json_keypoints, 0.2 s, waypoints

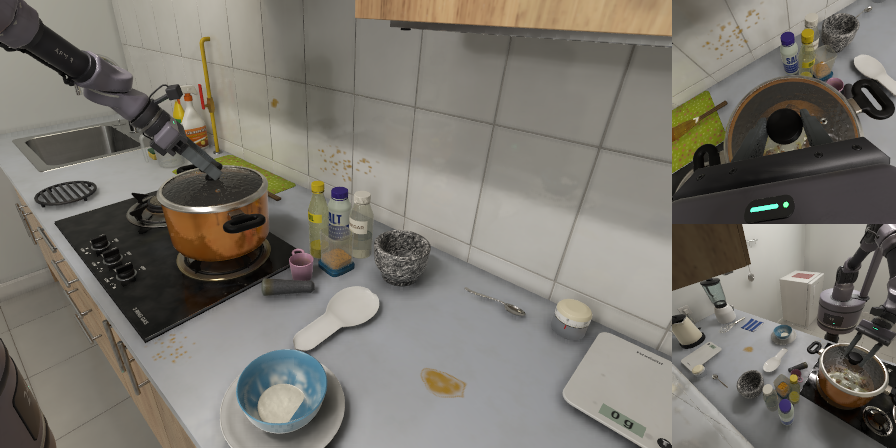R 632 199 231, 60 -24 -76, -37 -93 0, 53. Camera 217 -634 588, 61 62 -50, 72 -70 0
{"arm": {"points": [560.0, 227.7, 322.5, 645.7, 233.0, 231.1, 618.8, 165.4, 230.9]}}

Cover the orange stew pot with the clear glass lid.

{"arm": {"points": [560.3, 227.7, 322.6, 651.7, 247.7, 231.1, 612.9, 150.4, 230.9]}}
